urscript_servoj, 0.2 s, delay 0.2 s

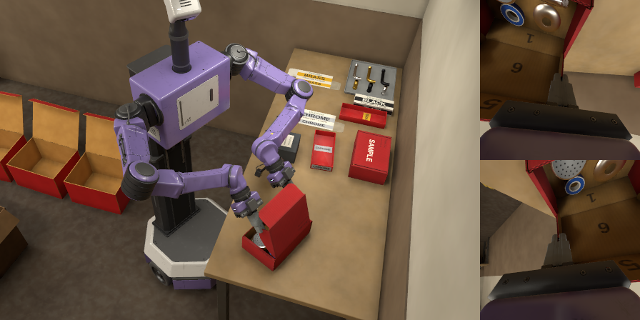R joints 100 37 58 117 -123 -79 130, 551 -127 173, 71 -6 -70, 10 99 2, 2. L joints 64 33 96 111 -126 -102 118, 550 68 173, 71 6 -70, -11 99 -3, 2. Torso joints 826. Base. Camera 1051 -803 1440, -45 50 -74, 73 68 2
servoj([1.7485, 0.6500, 1.0133, 2.0405, -2.1381, -1.3810, 2.2604]) # right
rq_move(250) # right
servoj([1.1240, 0.5681, 1.6676, 1.9434, -2.2071, -1.7788, 2.0681]) # left
rq_move(250) # left
set_torso([0.826])
set_base([0.000, 0.000, 0.0000])

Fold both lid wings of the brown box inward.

servoj([1.5063, 0.6033, 0.8918, 2.0931, -2.6610, -1.7662, 2.7659]) # right
rq_move(254) # right
servoj([1.0281, 0.5736, 1.3961, 1.9965, -2.7992, -1.8294, 2.4194]) # left
rq_move(255) # left
set_base([0.000, 0.000, 0.0004])
